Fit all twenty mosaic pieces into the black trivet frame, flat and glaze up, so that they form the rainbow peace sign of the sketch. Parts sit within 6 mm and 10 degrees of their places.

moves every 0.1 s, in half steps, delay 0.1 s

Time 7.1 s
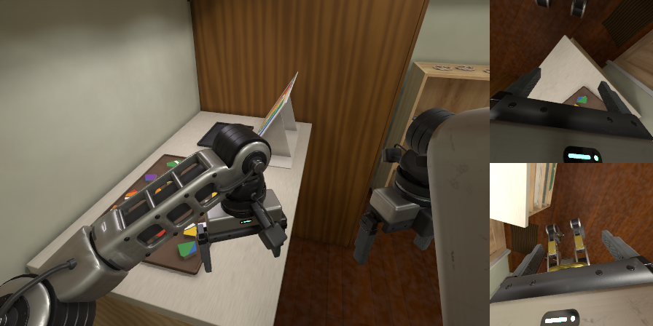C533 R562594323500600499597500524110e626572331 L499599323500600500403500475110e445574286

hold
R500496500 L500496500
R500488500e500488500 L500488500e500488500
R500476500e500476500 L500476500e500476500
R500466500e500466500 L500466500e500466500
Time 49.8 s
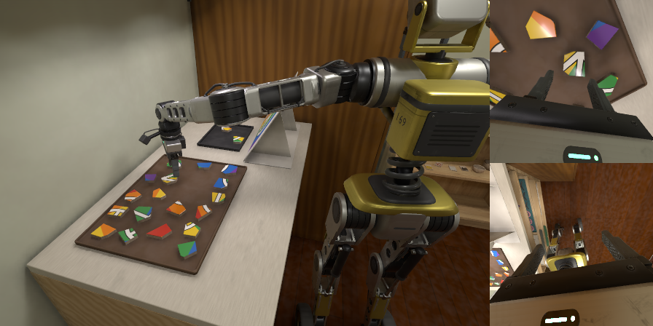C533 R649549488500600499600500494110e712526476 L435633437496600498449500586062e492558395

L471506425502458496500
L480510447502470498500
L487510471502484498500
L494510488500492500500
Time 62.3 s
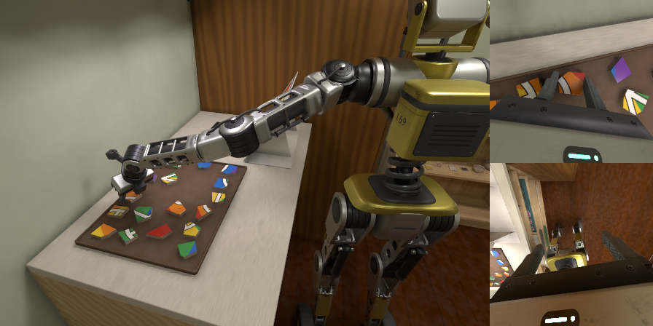C533 R649549488500600499600500494110e712526476 L406639418460585535565500576047e497573392

L500474500
L500472500
L500482500
hold
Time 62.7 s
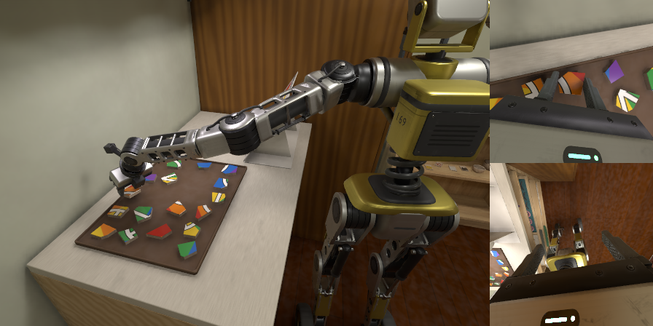C533 R649549488500600499600500494110e712526476 L406634418460585534565500576047e498570390

hold
L500500500
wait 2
L502500502500502502500
L508500506
L517498521500506500500
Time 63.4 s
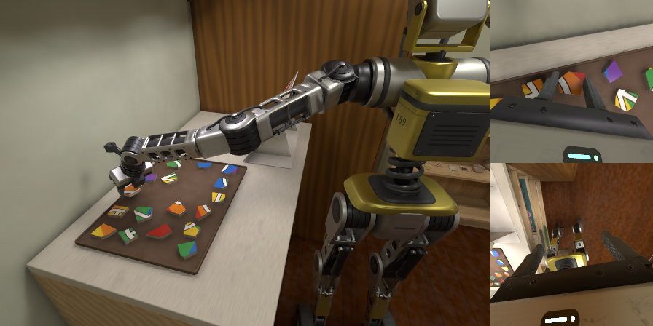C533 R649549488500600499600500494110e712526476 L407634419459584535565500576047e498570389

L529498537500512498500
L544498560500516498500
L559498576500520500500e515494475
L569496591500526500500e513494480
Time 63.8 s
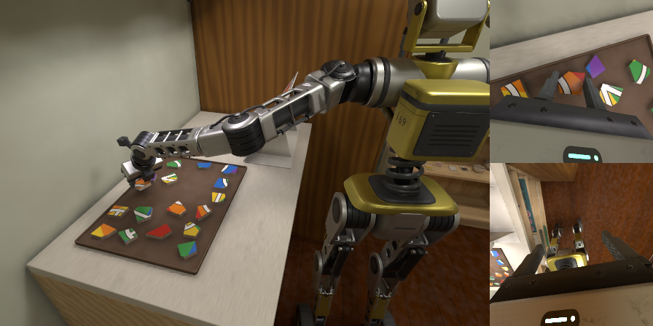C533 R649548488500600499600500494110e712526476 L416634431464585539574500567047e501568384

L574496599500528500500e504490490
L578498603500528500500e498488498
L580498603500528498500e494490506
L580496603500530498500e487492516
